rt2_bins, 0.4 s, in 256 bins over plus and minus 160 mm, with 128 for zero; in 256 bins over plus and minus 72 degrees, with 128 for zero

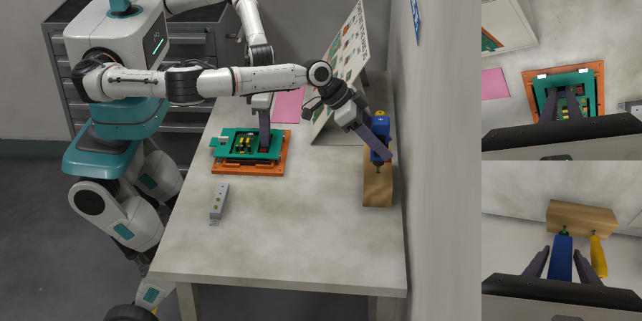R 776 -251 149, 65 1 -76, -1 100 0, 62. L 453 -78 43, 0 0 -100, 1 -100 0, 19. Base. Camera 699 -1531 1000, -18 80 -57, 98 17 -7

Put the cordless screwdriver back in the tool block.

0 118 128 138 128 128 128 132 128 128 128 128 128 128 195 128 128 128
